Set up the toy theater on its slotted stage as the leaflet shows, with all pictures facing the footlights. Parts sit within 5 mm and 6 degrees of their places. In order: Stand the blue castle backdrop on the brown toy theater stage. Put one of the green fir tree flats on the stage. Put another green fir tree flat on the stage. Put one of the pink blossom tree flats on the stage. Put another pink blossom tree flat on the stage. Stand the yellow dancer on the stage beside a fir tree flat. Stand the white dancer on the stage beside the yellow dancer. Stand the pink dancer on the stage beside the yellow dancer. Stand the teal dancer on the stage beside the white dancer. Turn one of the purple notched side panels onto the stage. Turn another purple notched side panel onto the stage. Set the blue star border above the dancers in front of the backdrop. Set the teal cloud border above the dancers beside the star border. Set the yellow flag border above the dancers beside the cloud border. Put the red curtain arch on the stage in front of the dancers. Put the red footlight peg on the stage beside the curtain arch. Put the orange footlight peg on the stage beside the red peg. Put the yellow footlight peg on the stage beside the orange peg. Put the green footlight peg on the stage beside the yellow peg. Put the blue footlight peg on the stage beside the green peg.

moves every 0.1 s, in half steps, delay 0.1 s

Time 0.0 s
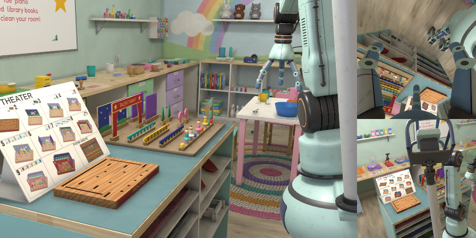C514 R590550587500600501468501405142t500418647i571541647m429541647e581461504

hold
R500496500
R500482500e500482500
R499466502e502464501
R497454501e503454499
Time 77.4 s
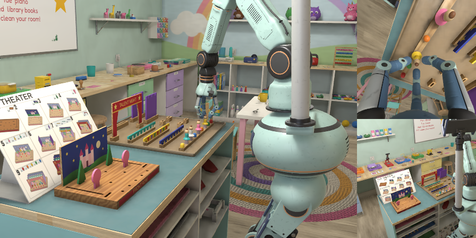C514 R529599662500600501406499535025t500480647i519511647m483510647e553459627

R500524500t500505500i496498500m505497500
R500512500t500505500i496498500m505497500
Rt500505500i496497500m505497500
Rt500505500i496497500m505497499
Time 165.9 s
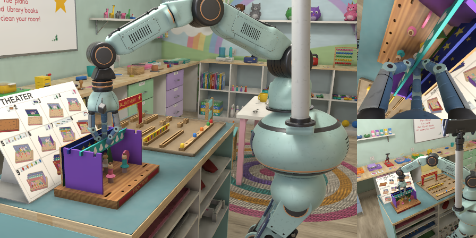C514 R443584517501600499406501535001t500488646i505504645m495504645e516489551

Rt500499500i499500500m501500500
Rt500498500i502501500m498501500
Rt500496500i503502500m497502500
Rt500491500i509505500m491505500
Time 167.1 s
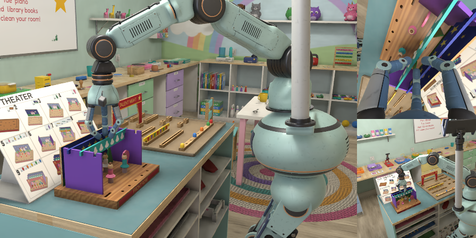C514 R443577518501600499406501535024t500479646i518510646m483510647e517486552

R522464571
R527486593
R530504602
R529516600
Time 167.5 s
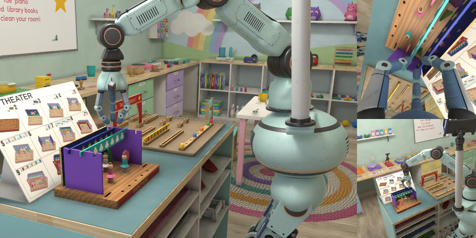C514 R448571534501600498406501535025t500479646i518510646m482511647e522475560

R529520600
R529522600
R529522600503502499500
R529524600
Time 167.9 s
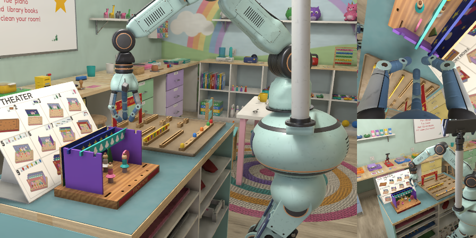C514 R454576556501600498406501535025t500479646i518510646m482511647e525467571

R529524600
R529522600
R528522602502500501500
R528522602
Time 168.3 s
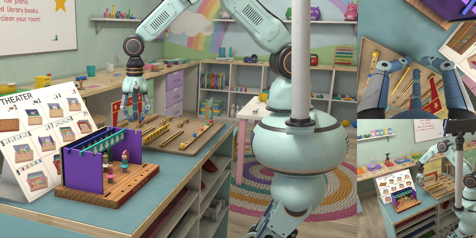C514 R460581579501600499406501535025t500479646i518510646m482511647e527464581

R529522598
R529522598
R529522600
R529524600
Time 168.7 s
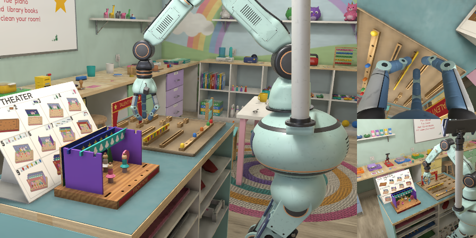C514 R466586601500600500406500535025t500479646i518510646m482511647e529464591

R527524599502500501500
R527528593
R524532585
R519538567
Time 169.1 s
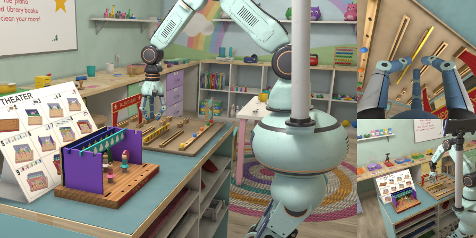C514 R472592622500600500406500535025t500479646i518510646m482511647e529466602

R512544547
R506542527502502501500
R502536512
R500524504
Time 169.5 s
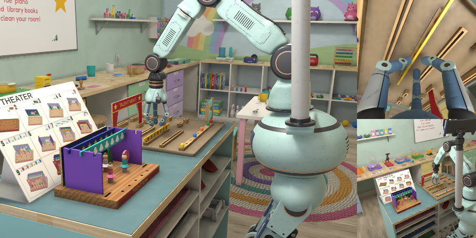C514 R475601631500600500407500536025t500479646i518510646m482511647e527471609

hold
hold
hold
R501516498t500505500i496498500m504497500
